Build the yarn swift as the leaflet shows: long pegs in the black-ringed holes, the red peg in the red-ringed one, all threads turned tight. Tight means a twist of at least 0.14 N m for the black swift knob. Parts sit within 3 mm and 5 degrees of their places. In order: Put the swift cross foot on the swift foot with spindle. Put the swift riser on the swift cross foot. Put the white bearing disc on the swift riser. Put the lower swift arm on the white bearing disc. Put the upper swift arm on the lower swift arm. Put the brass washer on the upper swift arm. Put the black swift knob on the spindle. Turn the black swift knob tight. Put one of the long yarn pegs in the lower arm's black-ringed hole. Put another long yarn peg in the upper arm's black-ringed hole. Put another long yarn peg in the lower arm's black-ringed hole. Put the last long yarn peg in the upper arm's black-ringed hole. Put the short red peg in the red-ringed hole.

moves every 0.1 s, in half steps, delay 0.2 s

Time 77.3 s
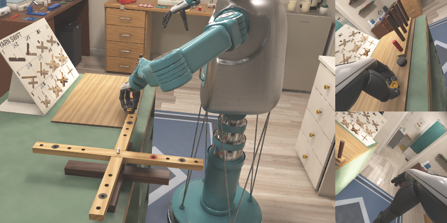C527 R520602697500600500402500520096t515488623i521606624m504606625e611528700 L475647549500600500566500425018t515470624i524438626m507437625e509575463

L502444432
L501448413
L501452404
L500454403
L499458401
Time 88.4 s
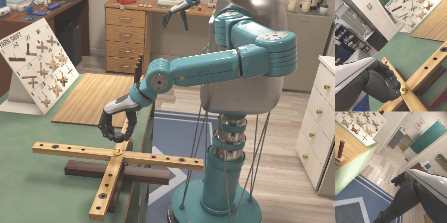C527 R520602697500600500402500520096t515488623i521606624m504606625e611527700 L476622453500600500599500483024t515473625i524435625m506434625e569555447

L500526500
L501524502
L500520500
L500520500
L500518500
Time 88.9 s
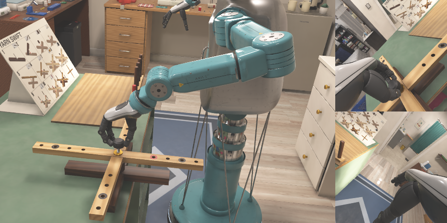C527 R520602697500600500402500520096t515488623i521606624m504606625e611527700 L476628453500600500598500482024t515473625i524435625m506434625e567555447

L500514500i498510497m501507498
L500508500
hold
hold
L500504500500526500500t504473491i498514496m499512496
L500504500500554500500t505461483i497521493m498518493
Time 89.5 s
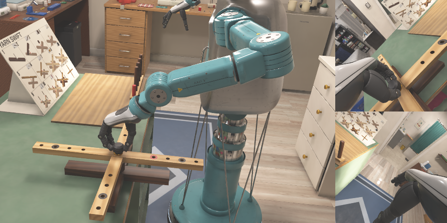C527 R520602697500600500402500520096t515488623i521606624m504606625e611527700 L476630453500600500598500483024t515473625i524435625m507434625e566556447

L500506500500576500500t505461482i497521492
L500506500500590500500t505461482i496521492
L500506500500602500500m500518492
L500506500500610500500
L497506499499616498500
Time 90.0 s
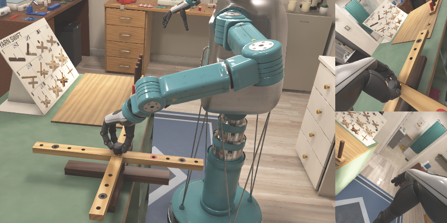C527 R520602697500600500402500520096t515488623i521606624m504606625e611527700 L476630453500600500572500431022t516472624i523435625m505435625e556562446

L498506501499620498500
L498506501500620500500
L498506501500620500500t502461482m499517493
L498506501497620499500e411496537
L498506501497620499500
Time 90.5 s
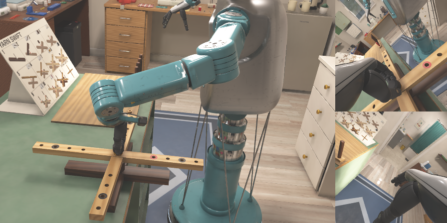C527 R520602697500600500402500520096t515488623i521606624m504606625e611527700 L476631452499600501476500403022t518472624i522435625m507435625e527563451

L498506501499608498500
L498506501499586498500
L498506501500558500500
L498506501500528500500t501461482
hold
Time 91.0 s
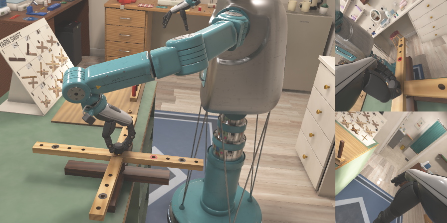C527 R520602697500600500402500520096t515488623i521606624m504606625e611527700 L476631452500600500409500459022t517472624i522435625m506435625e516562456

hold
L499502503t500470489i499517495m500513495
L499500503t500489497i500506498m500505498
Lt501500500i499500500m499500500
L500500500500496500500t500501500i499499500m500499500
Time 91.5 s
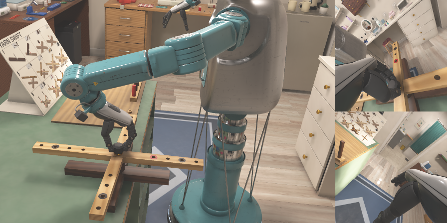C527 R520602697500600500402500520096t515488623i521606624m504606625e611527700 L476630452500600500406500466023t516472625i523435626m507434625e516562456

L500500500500474500500t500501500i499498500m500498500
L500502500500448500500t500501500i499498500m500498500
L500502500500418500500t500505500i500495500m500495500
L500500500501394502500t500508499i500492499m500493499
L500498500501384502500t499505500i501494500m500495500
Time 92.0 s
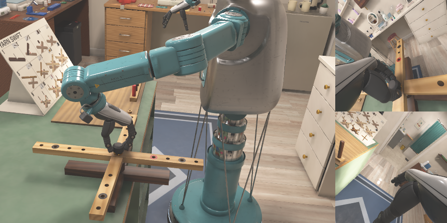C527 R520602697500600500402500520096t515488623i521606624m504606625e611527700 L476631453500600500418500443029t516475625i522431626m506431625e518563455

L502498499500382500500i501498500m500498500
L502500499502382499500t499499500
Re500498500 L502500499503382501500e613504471
L502498499501382502500
L501500504501384502500
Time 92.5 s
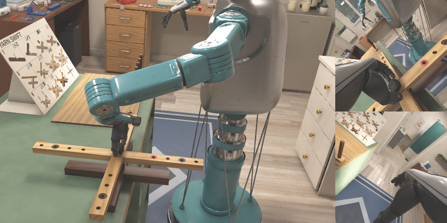C527 R520602697500600500402500520096t515488623i521606624m504606625e611527700 L476631452501600499509499400040t515481625i523426626m506426625e541562447

L501500502501392502500
L501500502501400502500e579484502
L501500502501412502500
L501498502501424502500
L501498502501448502500
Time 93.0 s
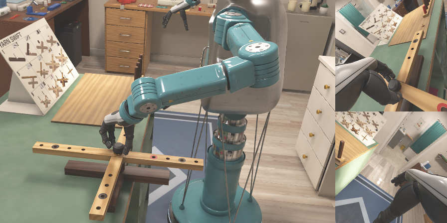C527 R520602697500600500402500520096t515488623i521606624m504606625e610527700 L476631452501600500588499453040t515480624i523426626m506426625e564560446

L499498503501476502500
hold
hold
hold
L501500502t500497500i500504500m500502500
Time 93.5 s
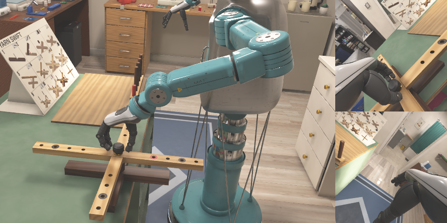C527 R520602697500600500402500520096t515488623i521606624m504606625e610527700 L476630453500600500598500482040t515480624i523426626m506426625e566555446

L501500504t500495500i500506500m500505500
Li500506500
Lt500496500i500506500m500505500
Lt500496500i500506500m500505500
Lt500496500i500506500m500505500
Lt500499500i500502500m500501500
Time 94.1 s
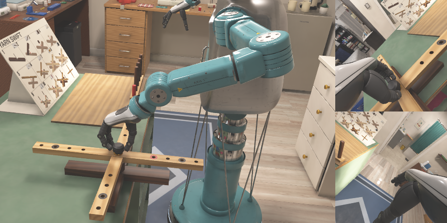C527 R520602697500600500402500520096t515488623i521606624m504606625e610527700 L476630453500600500598500482028t515475624i523433626m506432625e566555446

L502502499500504500500t501485496i499507497m500506497
L502504499499524498500t503470489i498514494m500513494e497518499
L501504497499550498500t504462483i497519492m499518492
L499504498500574500500
L499504498500588500500t503464484i497520493
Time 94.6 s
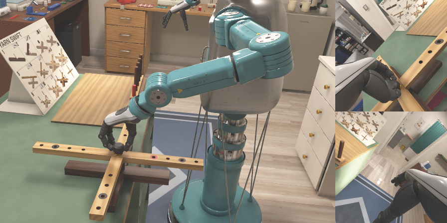C527 R520602697500600500402500520096t515488623i521606624m504606625e610527700 L476631453500600500595500470023t516472624i524436625m507434625e565559446

L499504498500600500500m500518493
L499504498500610500500
L499504498499616498500
L498504501499618498500
L498504501499618498500
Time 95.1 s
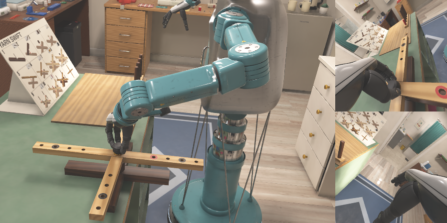C527 R520602697500600500402500520096t515488623i521606624m504606625e610527700 L476631453499600500539501408022t517472624i523436625m507434625e545563446

L498504501497620499500
L498504501497620499500
L498504501497618499500
L497504503497606499500e452494525
L497504503497588499500t501463483
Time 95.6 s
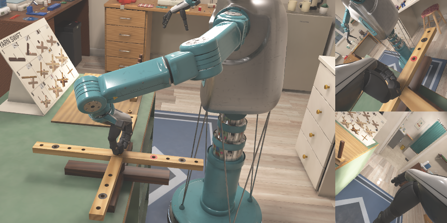C527 R520602697500600500402500520096t515488623i521606624m504606625e610527700 L476631452499600501438500422022t518472624i523436625m507435625e520563454

L499504503499558498500
L499504503499528498500
L499504503498508501500
Lt499464483
hold
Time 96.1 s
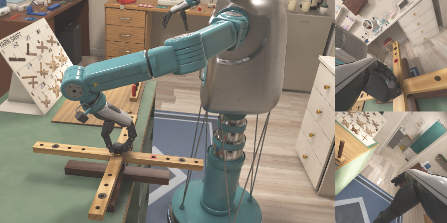C527 R520602697500600500402500520096t515488623i521606624m504606625e611527700 L476631452500600501406501466022t518472624i523436625m507435625e516562456

Lt499472489i498515495m499513495
L499500503t500490498i499505499m500505499
L499498503t501500500i500499500m500499500
Lt501501500i500499500m500499500
L500500500500496500500t500501500i500498500m500498500
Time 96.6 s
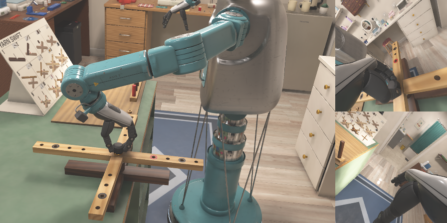C527 R520602697500600500402500520096t515488623i521606624m504606625e611527700 L476631453500600501406500466024t518473624i523436626m507434625e516561456

L500500500500474500500t500501500i500498500m500498500
L500500500498446501500t499505500i500494500m500495500
L502500499498416501500t498507500i500492500m500493500
L502500499500394500500t497505500i500494500m500495500
L502500499500384500500t498502500m500498500
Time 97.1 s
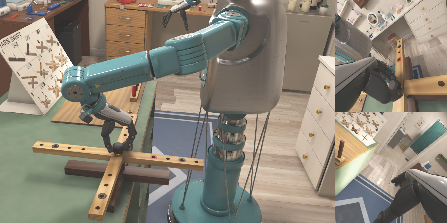C527 R520602697500600500402500520096t515488623i521606624m504606625e611527700 L476631453500600500418500443033t518478624i524430626m507429625e519562455

L502500499500382500500
L502500499500382500500t499499500
Re500500500 L500500500500382500500i500501500e613506471
L501500502501382502500
L501502504503382503500
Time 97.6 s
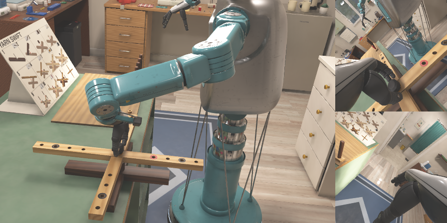C527 R520602697500600500402500520096t515488623i521606624m504606625e611527700 L476631453501600499509499400040t515481624i524426626m507426625e541563447

L503500501501390502500
L500498500500400500500
L498498501499412503500
L501500502499424503500e535466505
L499498504501448502500
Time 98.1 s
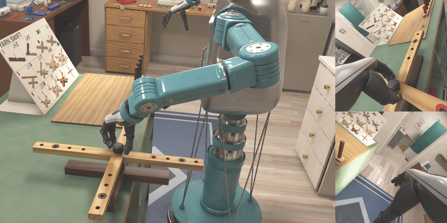C527 R520602697500600500402500520096t515488623i521606624m504606625e611527699 L476631453502600500588499453039t515480624i524427626m507426625e564559446

L499498503503474501500
hold
hold
hold
Lt500497500i500504500m500503500
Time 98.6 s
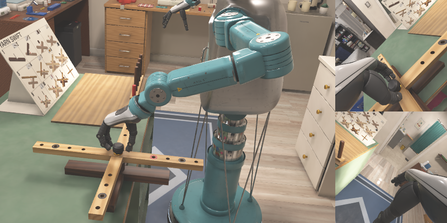C527 R520602697500600500402500520096t515488623i521606624m504606625e611527699 L476631453500600500599500483039t515480624i524427626m507426625e566556447

L500500500498500501500t500495500i500506500m500505500
Lt500495500i500506500m500505500
Lt500495500i500506500m500505500
Lt500496500i500506500m500505500
L500500500t500496500i500502500m500501500
Lt501486497i499507498m499506498
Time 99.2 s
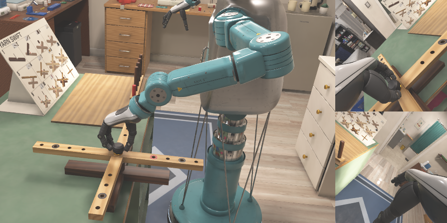C527 R520602697500600500402500520096t515488623i521606624m504606625e611527699 L476630453500600500599500483027t515475625i524434626m507432626e566556447

L500502500500504500500t503472490i498514495m499513494
L500502500500526500500t504462483i497520492m499519491
L502502499500552500500
L499504498500574500500t504463483i497521492m499520492
L500504500500588500500
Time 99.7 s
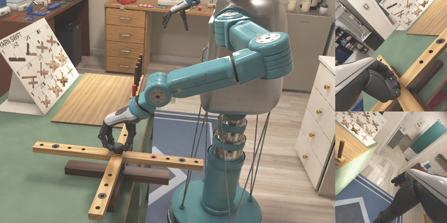C527 R520602697500600500402500520096t515488623i521606624m504606625e611527699 L476631453500600499596500471022t516471624i524435625m506433625e565558446

L500504500500600500500
L500504500499610498500
L500504500497616499500
L498504501497618499500
L498504501497620499500
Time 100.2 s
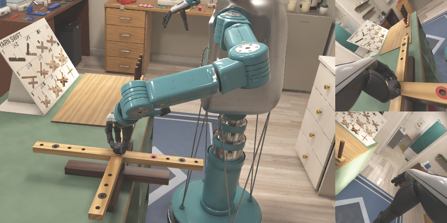C527 R520602697500600500402500520096t515488623i521606624m504606625e611527699 L476631453499600500540500408022t516472624i525436625m506434625e545563446

L498504501497620499500
L498504501497620499500e404498535
L498504501497618497500
L498504501497606497500t501462482m500517492
L498504501497586499500
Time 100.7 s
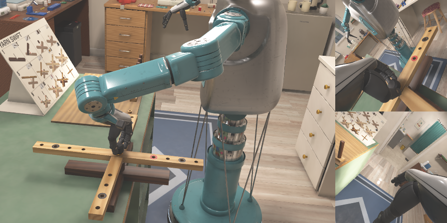C527 R520602697500600500402500520096t515488623i521606624m504606625e611527699 L476631453498600501438500422022t518472624i525436625m506435625e520562454

L498504501497558499500
L500504500497528499500
hold
L500504500498502501500
hold
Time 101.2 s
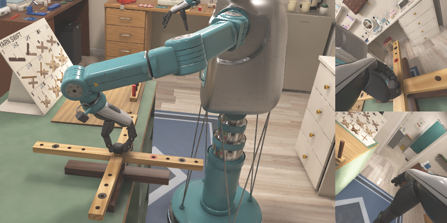C527 R520602697500600500402500520096t515488623i521606624m504606625e611527699 L476631453500600501406500465022t517472624i525436625m508434625e516562456

Lt501471489i496515495m498514495
L500500500t500490498i499505499m499505499
L500498500t500501500i500499500m500499500
Lt500501500i501499500
L500500500498496501500t500501499i500498499m501498499
L500500500498474501500t500501500i500498500m501498500
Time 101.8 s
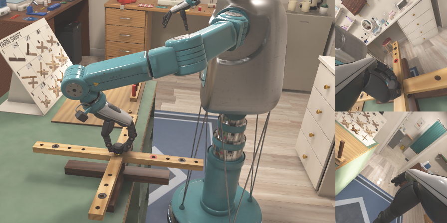C527 R520602697500600500402500520096t515488623i521606624m504606625e611527699 L476631453500600500406500466026t517474625i525435626m507433626e517562456

L500500500500446500500t500505500i500494500m500495500e507496495
L502500499500416500500t499507500i499491500m499493500
L502500499500394500500t499505500i499494500m499495500
L502500499500384500500t499502500m499499500
L500500500501384502500i499500500
